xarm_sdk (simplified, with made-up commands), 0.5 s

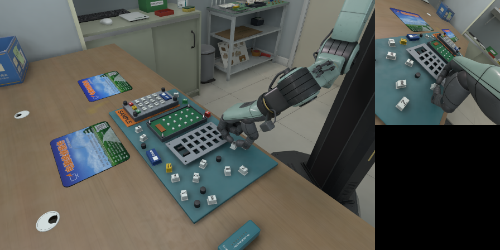R 477 203 38, 0 0 -100, 67 -74 0, 0, tips 22 41 129, 25 69 131, 8 52 82, -13 49 74. Base. Camera 656 705 522, -6 -78 -62, -100 9 -2
arm.set_servo_cartesian([476.9, 203.5, 38.0, -180.0, 0.2, 42.4])
arm.set_gripper_position(1)
arm.move_thumb(22.5, 41.2, 128.6)
arm.move_index(24.8, 68.9, 130.8)
arm.move_middle(7.9, 52.1, 82.4)
arm.move_ring(-13.2, 48.7, 73.5)
base.move(0.0, 0.0, 0.0)

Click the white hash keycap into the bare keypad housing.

arm.set_servo_cartesian([524.4, 139.8, 52.2, -179.9, 0.0, 65.8])
arm.set_gripper_position(0)
arm.move_thumb(23.2, 46.0, 126.7)
arm.move_index(24.8, 65.7, 128.7)
arm.move_middle(8.0, 53.3, 76.8)
arm.move_ring(-13.2, 49.9, 68.6)
